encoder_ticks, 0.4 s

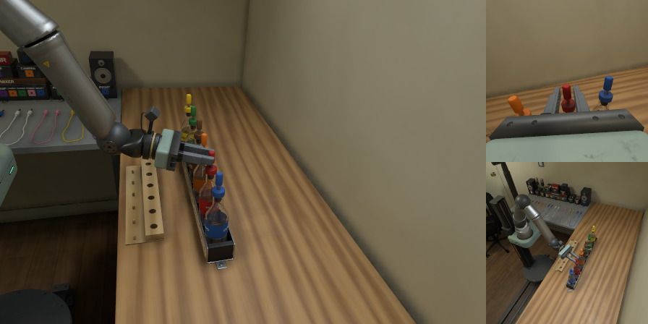R joints 22 32 9 123 0 -55 -5, 663 -147 219, 96 -22 -17, -22 -98 0, 25. Torso joints 511. Base. Camera 516 -839 655, 27 80 -53, 96 -27 9
2293,2410,2154,3447,2047,1428,1994,25,511,0,0,2048

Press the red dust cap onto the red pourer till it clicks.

2294,2382,2155,3446,2049,1456,1996,25,511,0,0,2048
